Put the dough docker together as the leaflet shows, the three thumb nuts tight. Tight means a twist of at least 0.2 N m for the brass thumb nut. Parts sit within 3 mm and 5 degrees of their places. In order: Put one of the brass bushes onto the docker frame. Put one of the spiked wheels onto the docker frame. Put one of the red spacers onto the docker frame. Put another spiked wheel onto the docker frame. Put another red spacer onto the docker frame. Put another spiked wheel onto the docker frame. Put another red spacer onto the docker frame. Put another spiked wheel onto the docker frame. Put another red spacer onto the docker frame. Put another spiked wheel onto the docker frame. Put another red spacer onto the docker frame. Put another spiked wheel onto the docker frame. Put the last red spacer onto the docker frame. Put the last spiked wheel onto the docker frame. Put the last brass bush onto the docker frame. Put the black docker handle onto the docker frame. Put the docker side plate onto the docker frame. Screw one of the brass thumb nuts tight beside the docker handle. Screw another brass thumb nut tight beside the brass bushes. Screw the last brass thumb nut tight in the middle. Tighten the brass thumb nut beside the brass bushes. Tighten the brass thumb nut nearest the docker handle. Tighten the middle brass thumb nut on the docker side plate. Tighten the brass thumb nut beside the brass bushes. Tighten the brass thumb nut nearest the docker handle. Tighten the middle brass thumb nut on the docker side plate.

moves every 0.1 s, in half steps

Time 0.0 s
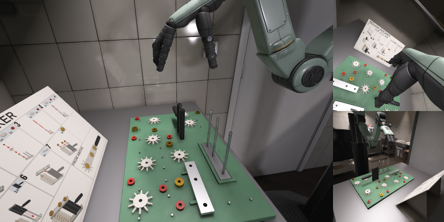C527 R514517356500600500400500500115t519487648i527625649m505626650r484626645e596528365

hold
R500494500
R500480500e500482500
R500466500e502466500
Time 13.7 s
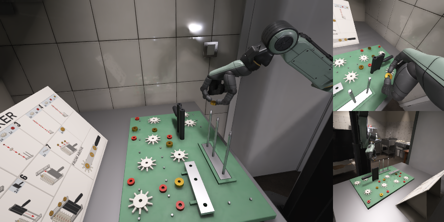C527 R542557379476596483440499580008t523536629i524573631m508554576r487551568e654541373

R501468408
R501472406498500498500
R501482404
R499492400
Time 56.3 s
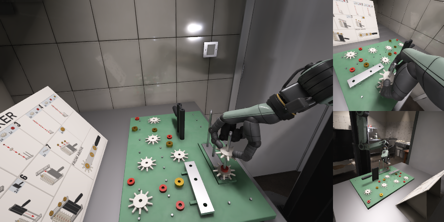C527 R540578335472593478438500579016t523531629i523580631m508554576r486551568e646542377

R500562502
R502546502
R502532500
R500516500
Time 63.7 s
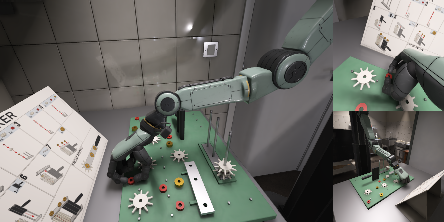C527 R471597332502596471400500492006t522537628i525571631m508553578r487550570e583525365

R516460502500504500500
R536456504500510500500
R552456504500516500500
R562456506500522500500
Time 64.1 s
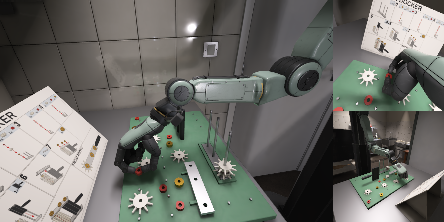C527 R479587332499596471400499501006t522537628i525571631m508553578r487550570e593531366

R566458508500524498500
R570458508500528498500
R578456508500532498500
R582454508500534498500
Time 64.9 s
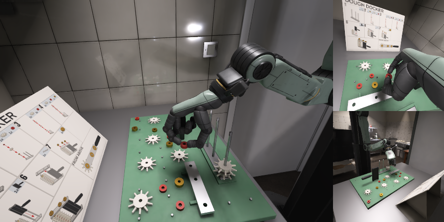C527 R510569336486595474411499547006t522537628i525571631m508553578r487550570e625541367

R582456508500536498500
R584456509500534498500
R586454509500534498500
R582460506500530498500
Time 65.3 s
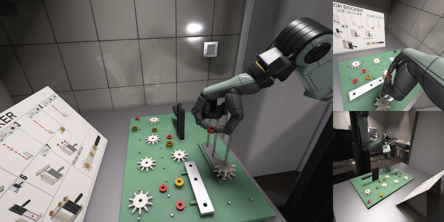C527 R531557339478595479429499571006t522537628i525571631m508553578r487550570e635542369

R572470506502524496500
R552482506502518496500
R532498502500510498500
R518504500500504498500
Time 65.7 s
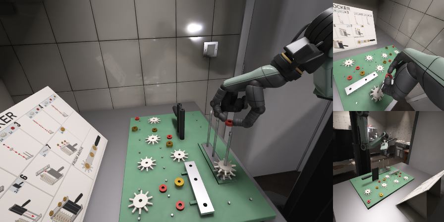C527 R541554340476595482437499578006t522537628i525571631m508553578r487550570e639542372

R510504500500502498500
R504502502500502498500
hold
R500502500
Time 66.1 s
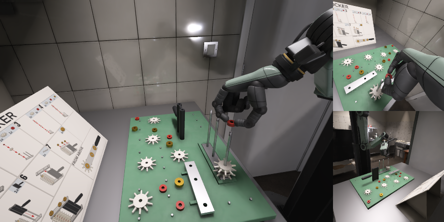C527 R542555340477596482438500579006t522537628i525571631m508553578r487550570e639542372

hold
hold
R498500496
R498502492
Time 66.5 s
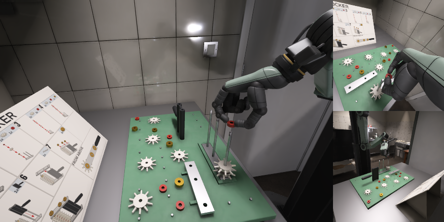C527 R542555340477596482438500579006t522537628i525571631m508553578r487550570e639542372

R496504486
R494506484
R496504486
R498504488
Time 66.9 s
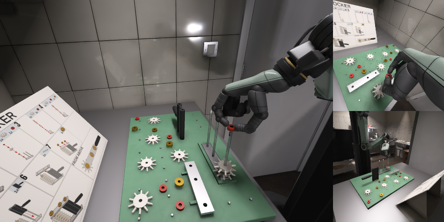C527 R541556337477596482438500579006t522537628i525571631m508553578r487550570e638542371

R498504494
R498506498
R500510500
R500512500
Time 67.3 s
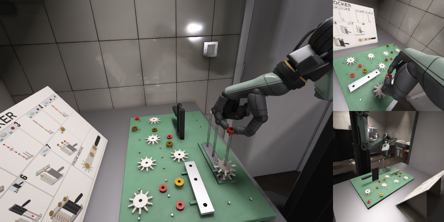C527 R540557336477596482438500579006t522537628i525571631m508553578r487550570e638542371

R500508500
R500504500
hold
hold
R500502500
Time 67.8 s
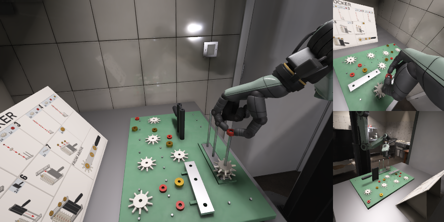C527 R540559336477596482438500579006t522537628i525571631m508553578r487550570e638542371

R500516500
R502530502
R502522502
Rt501503499i500497498m500501500r500501500
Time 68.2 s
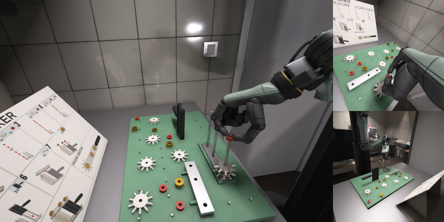C527 R541563336477596482438500579005t522537628i525571631m508553578r487550570e640542372

R500500500t501502500i500498499m500500501r500500501
Rm500500502r500500502
R500504500m500500503r500499502
R500526500
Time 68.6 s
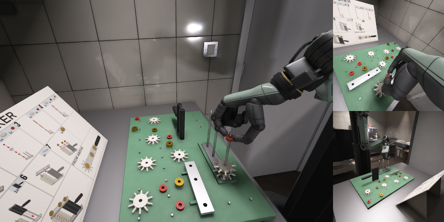C527 R541563336477596482438500579006t523537629i524571631m508553580r487550571e640542372

R500550500
R500568500
R500574500
R500568500
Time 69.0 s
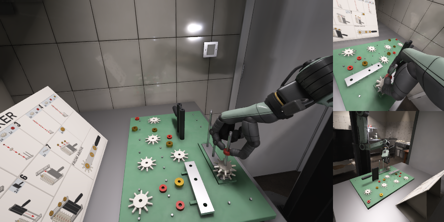C527 R540575336477596482438500579006t523537629i524571631m508553581r487550572e643542375

R500556500
R502540500t500503499i500497499r500500501
R502528500
R500514500
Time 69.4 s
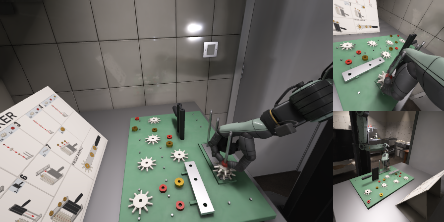C527 R541587336477596482438500579006t523537629i524571631m508553581r487550573e644542376

R500504500
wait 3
Rt500501499i500498499
R500500500t500500501i500499500
R500498500t500499500i500501500
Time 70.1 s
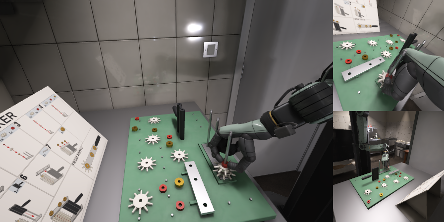C527 R541587336477596482438500579006t523537629i524571631m508553581r487550573e645542376

R500494500
R500474500t500498500i500502500
R500450500t500496500i499506500m500500503r500499503
R500424500t500494500i499509500m500499505r500499505
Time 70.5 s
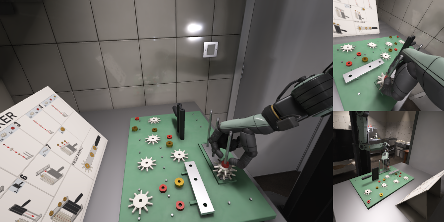C527 R541583336477596482438500579008t523536629i524573631m508553582r487550573e644542376

R498406500t500491501i499510499m500499506r500499505
R498398500t499490501i499510499m500500505
R498402502t499493500i499507500r500500502
R492420508t499498499
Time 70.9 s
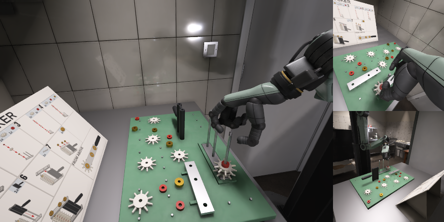C527 R541563336477596482438500579025t523525630i523585630m508552589r487548578e639542372

R484440522r500500501
R468458546500502500500
R454472568
R444484580500504500500
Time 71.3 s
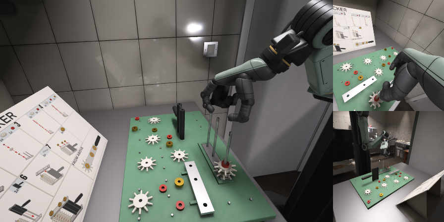C527 R534550345477596482439500579026t522525629i522588631m508553589r487548579e633542369

R439492586
R439500588502504502500
R439506588502504502500
R441514586502504502500
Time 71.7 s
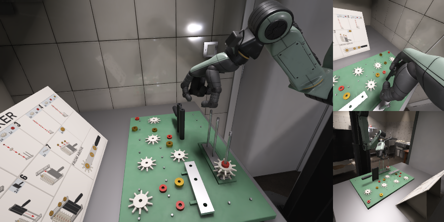C527 R522550362477596482441501580026t522525629i522588631m508553589r487548579e627542369

R441520586502506502500
R441528584
R442534582500506502500
R444542580
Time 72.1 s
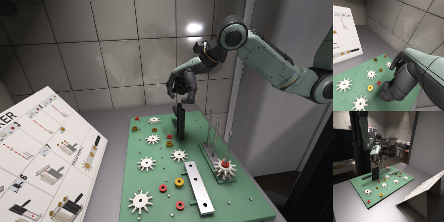C527 R510555381477596483443501582026t522525629i522588631m508553589r487548579e619540372

R446548578502504500500
R448554576502506502500
R450558572502506502500
R452562572
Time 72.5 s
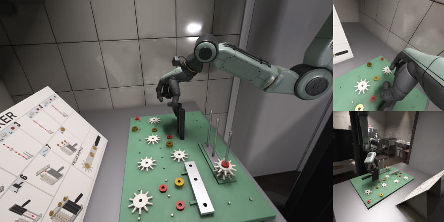C527 R498565398476596483446501584026t522525629i522588631m508553589r487548579e612539375

R452562570502504502500
R452566568500506502500
R456568564
R464566552502504502500
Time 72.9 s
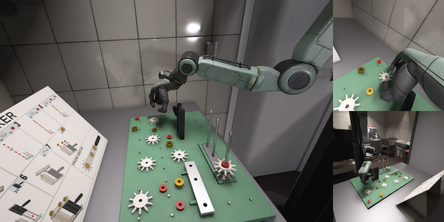C527 R486581415476596484448501585026t522525629i522588631m508553589r487548579e603535381

R472562538
R484552522
R496540508
R500524500
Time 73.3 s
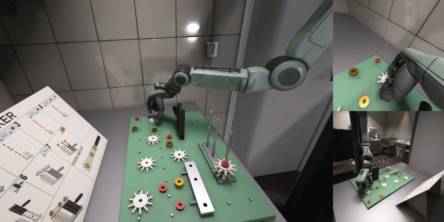C527 R482592421475596485449500586026t522525629i522588631m508553589r487548579e598533383

hold
hold
hold
R500508498t500501500i500499500
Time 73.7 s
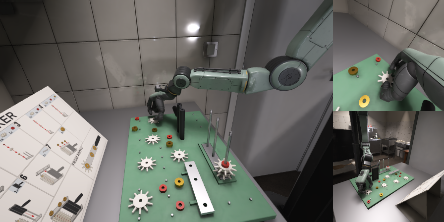C527 R482593421475596485449500586026t522525629i522588631m508553589r487548579e599533383

R500516496t500504499i500497499m500500498r500500498
R500518498t500501500i500499500m499500500r500500501
R500514500t500503499i500497499m500500499r500500499
R500510500t501500500i500500501m500500501r500500501
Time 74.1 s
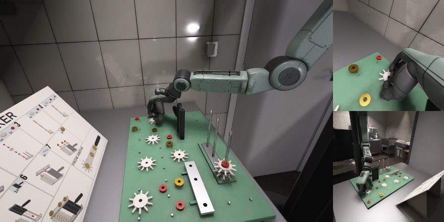C527 R482597420475596485449500586023t522527628i522586630m508553588r487548579e598533383

R500508500m500500501
Ri500501500
Rt500499500
hold
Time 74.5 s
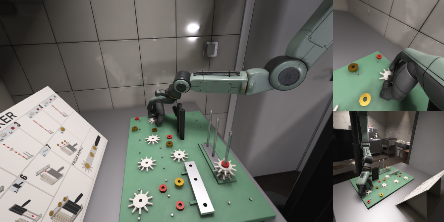C527 R482598420475596485449500586023t523527628i522586630m508553589r487548580e598533383

hold
Rt500501500i500499500
Rt499505500i500495500
hold
Rt500504500i501495500
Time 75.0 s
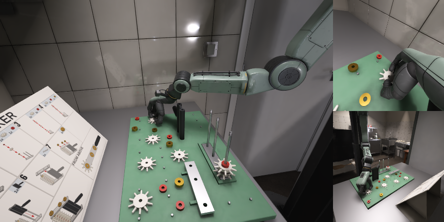C527 R482598420475596485449500586018t522530628i523582630m508553589r487548580e598533383

Rt500499500i500496500
Rt500497500i500496500
Rt500499500i500499500
Rt500503499i500499499m500500498r500500498
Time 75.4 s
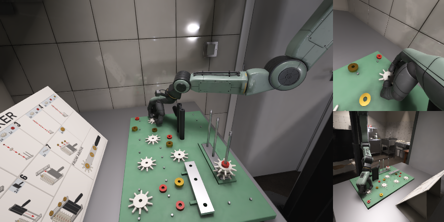C527 R482598420475596485449500586017t522529629i523578630m508553589r487548579e598533383

Ri500499499m500500496r500500496
Rt501504499i501496499
Ri501495499m500500496r500500496
Rt500504498i501494498m500500496r500500497
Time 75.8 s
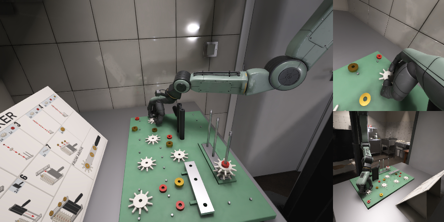C527 R482597420475596485449500586016t523531629i523580630m508553585r487548575e598533383

Rt500505498i501493498m500500496r500500497
R500498500m500500496r500501497
R500484498
R502464496m500500497r500501497
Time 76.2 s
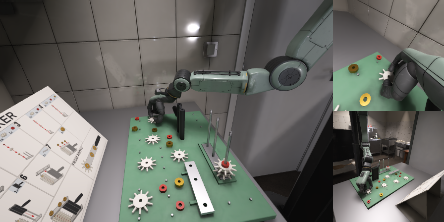C527 R482596420475596485449500586016t523531629i523579631m508553580r487549571e599533383

R514444480m500500497r500501497
R528432462
R538426448500498500500m500501498r500501498
R542424440500496498500
